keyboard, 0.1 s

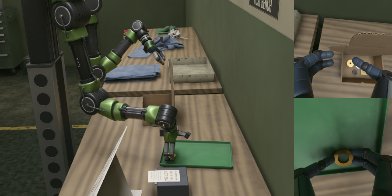R 68 816 1442, 1 100 0, -22 0 -98, 35, tips 0 -26 127, 12 25 130, -12 26 130. L 66 555 2030, 58 81 0, -3 2 -100, 40, tips 0 29 129, 12 -28 130, -12 -28 131. Base. Camera 819, -2 35 94, 100 5 0

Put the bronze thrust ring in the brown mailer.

R> r5 x15
